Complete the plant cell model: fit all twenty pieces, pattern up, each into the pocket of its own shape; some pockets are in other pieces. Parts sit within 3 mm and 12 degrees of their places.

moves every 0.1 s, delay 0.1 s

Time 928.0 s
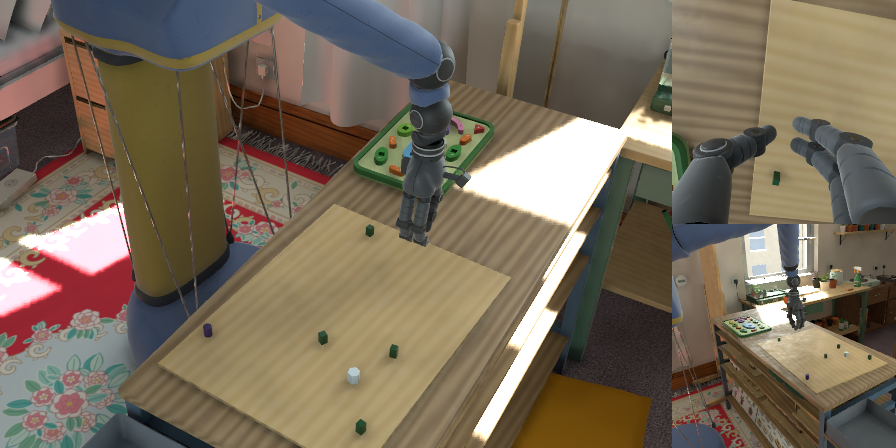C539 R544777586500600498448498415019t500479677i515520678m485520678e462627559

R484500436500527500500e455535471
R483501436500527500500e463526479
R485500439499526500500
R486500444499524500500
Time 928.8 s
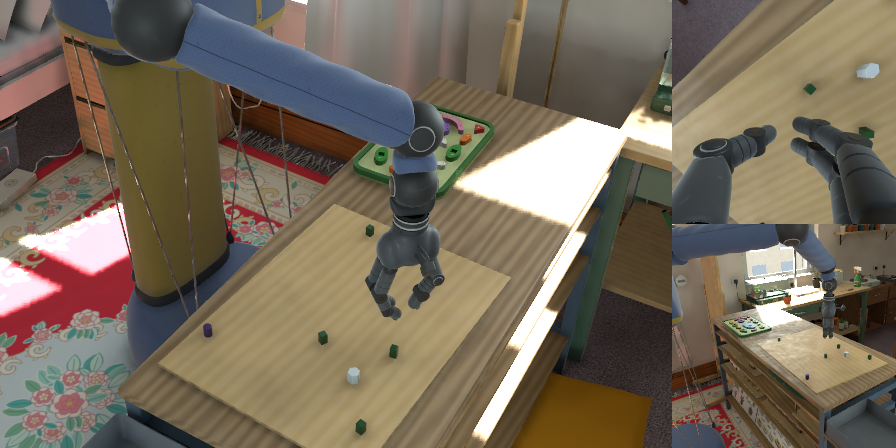C539 R533777535499600500404499472019t500479677i515520678m485520678e435646544

R493501472499506500500
R494502477
R496504485499501500500
R498506492
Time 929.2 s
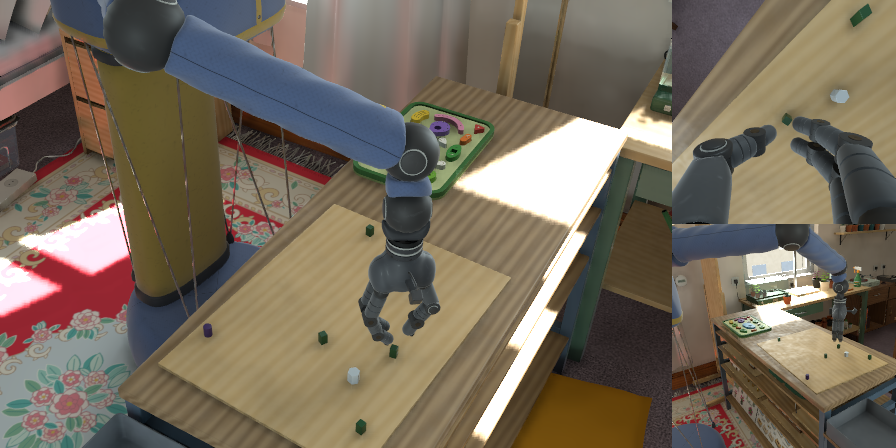C539 R530778522499600500402499482019t500479677i515520678m485520678e433648543

R499506498
hold
hold
R500500502
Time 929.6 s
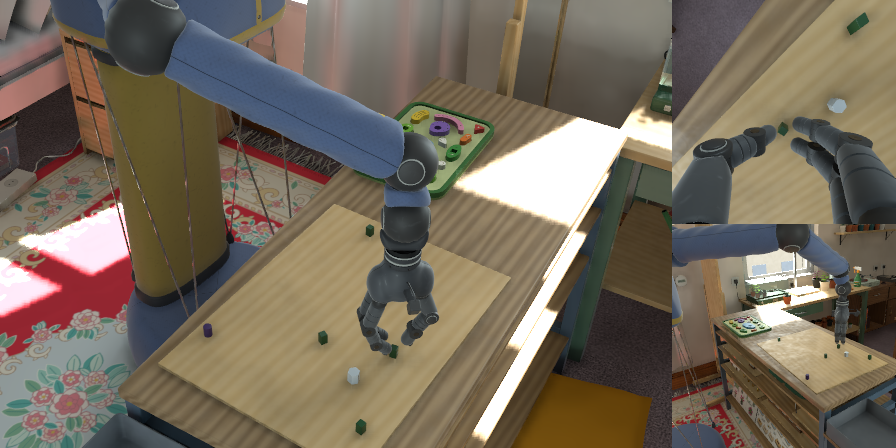C539 R530780519499600500402499482019t500479677i515520678m485520678e433649543

hold
hold
R500505501
R500511501500500499500
R500514501
